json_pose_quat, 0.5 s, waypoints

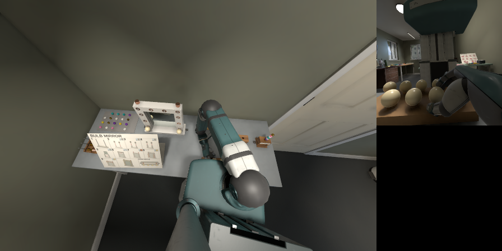R 235 51 49, -41 -72 -55, -90 21 39, 45, tips 15 17 124, 21 77 125, 4 77 125. Base. Head 12 62. Camera 3 187 949, 46 10 -88, 22 -98 0
{"arm": {"position": [0.235, 0.051, 0.049], "rotation": [0.455, 0.613, -0.632, 0.132], "gripper": 0.045, "thumb": [0.015, 0.017, 0.124], "index": [0.021, 0.077, 0.125], "middle": [0.004, 0.077, 0.125]}, "base": [0.000, 0.000, 0.000], "head": [0.218, 1.082]}

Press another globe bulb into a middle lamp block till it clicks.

{"arm": {"rotation": [0.454, 0.614, -0.633, 0.132], "gripper": 0.032, "thumb": [0.015, 0.024, 0.124], "index": [0.021, 0.069, 0.125], "middle": [0.004, 0.069, 0.125]}}
